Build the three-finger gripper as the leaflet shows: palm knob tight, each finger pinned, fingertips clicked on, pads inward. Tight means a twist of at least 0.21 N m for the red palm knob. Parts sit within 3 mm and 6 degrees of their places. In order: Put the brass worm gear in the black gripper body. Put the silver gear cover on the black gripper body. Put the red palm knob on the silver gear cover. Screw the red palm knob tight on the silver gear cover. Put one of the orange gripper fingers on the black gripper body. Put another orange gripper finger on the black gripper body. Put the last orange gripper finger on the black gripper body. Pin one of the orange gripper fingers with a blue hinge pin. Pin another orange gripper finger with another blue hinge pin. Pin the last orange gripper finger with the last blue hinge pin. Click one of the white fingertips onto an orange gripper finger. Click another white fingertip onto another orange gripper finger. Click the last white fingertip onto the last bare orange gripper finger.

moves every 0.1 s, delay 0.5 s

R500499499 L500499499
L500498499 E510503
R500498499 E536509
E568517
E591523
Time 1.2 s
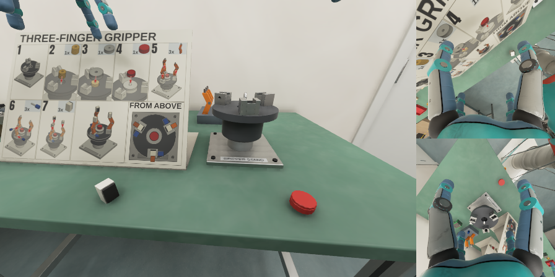C526 R548472301499600500400499498126t500427623i572500623m500572623r428500623e614437276 L444482319500600500600500502126t500573623i573500623m500427623r427500623e388455282 E499526

E596524
E578520
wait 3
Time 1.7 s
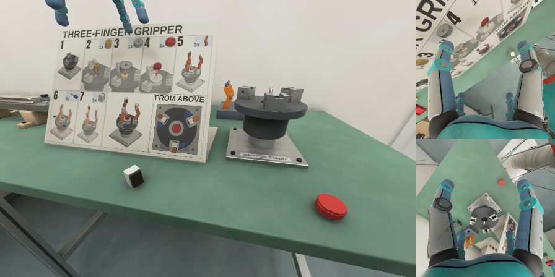C528 R560471292499600500401499515126t500427623i572500623m500572623r428500623e621436256 L461481327500600499599500485126t500573623i573500623m500427623r427500623e399454300 E509528

hold
hold
hold
hold
R499497499 L499497499
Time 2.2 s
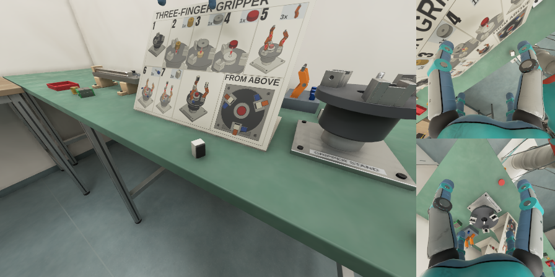C533 R577469271499600500411499546126t500427623i572500623m500572623r428500623e624434218 L494479335500600499589500455126t500573623i573500623m500427623r427500623e427452329 E528533

R499493499e500496500 L499493499e500496500
R499486499e500490501 L499486499e500490500
R500480499e500484501 L500480499e501483499
R500475499e500481500 L500475499e501479499
R500473499e499479500 L500472499e502478499
R499474499e499479500 L499473499e501479499
R499476499e499480500 L499476499e500480499
R499479499e500482500 L500480499e500482499
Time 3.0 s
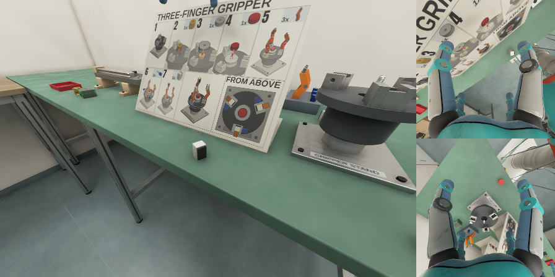C533 R577469270499600500411499546126t500427623i572500623m500572623r428500623e624434217 L495479335500600499589500454126t500573623i573500623m500427623r427500623e428453329 E528533

R500479499e500482500 L500480499e500482500
R500479499e500481500 L500479499e500481500
R500479499e500481500 L499478499e500480500
R499479499e500481500 L499479499e500481500
R499479499e500481500 L500479499e500481500
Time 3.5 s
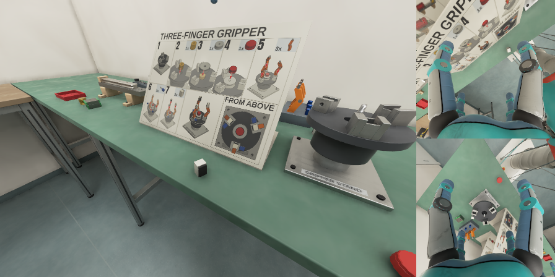C533 R577467270499600500411499546126t500427623i572500623m500572623r428500623e623435218 L495477336500600499589500454126t500573623i573500623m500427623r427500623e429452329 E528533

R499478499e500481500 L500478499e500480500
R500478499e500481501 L499478499e500480500
R500480499e501482501 L499480499e499481500
R499485499e502485500 L500485499e499484500
R499492499 L500492499
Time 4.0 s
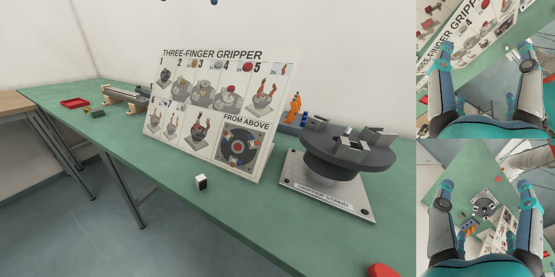C533 R577468271499600500411499546126t500427623i572500623m500572623r428500623e623436218 L495478336500600499589500454126t500573623i573500623m500427623r427500623e429453329 E528533

hold
hold
hold
hold
hold
